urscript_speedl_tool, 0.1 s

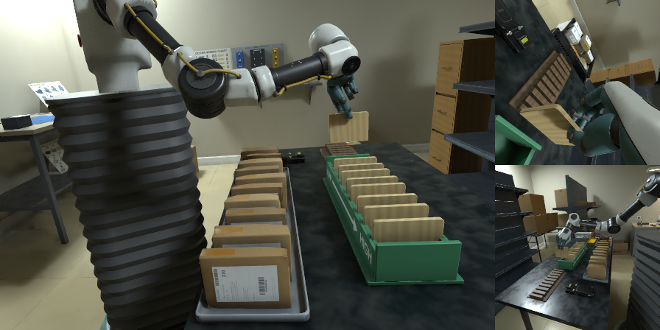R 264 156 864, 42 91 -2, 8 -2 100, 3, tips 15 38 124, 24 56 125, 6 56 125, -10 43 56, -22 42 51. Base. Camera 1093, -3 31 95, 100 9 0

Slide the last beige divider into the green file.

speedl(in_tool([0.033, -0.152, 0.045, 0.00, 0.00, 0.00]), a=5)
rq_move(255)
set_thumb([0.000, 0.000, 0.000])
set_index([0.000, 0.000, 0.000])
set_middle([0.000, 0.000, 0.000])
set_ring([0.000, 0.000, 0.000])
set_little([0.000, 0.000, 0.000])
set_base([0.000, 0.000, 0.00])
